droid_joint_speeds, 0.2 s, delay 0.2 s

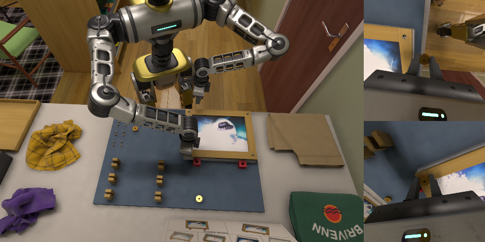R joints 87 16 -115 83 -90 64 -168, 455 -51 878, 0 0 -100, -83 56 0, 25. L joints 77 34 -112 136 -119 78 166, 232 97 896, 0 -1 -100, -85 53 0, 25. Torso joints 480. Base. Camera 786 -208 1726, -48 19 -86, 37 93 0

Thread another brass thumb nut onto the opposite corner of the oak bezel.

[0.00, 0.00, 0.00, 0.00, 0.00, 0.00, 0.00, 1.00, 0.24, 0.88, 0.03, -0.14, 0.30, -0.19, -0.29, 1.00, 0.001, 0.000, 0.000, 0.00]
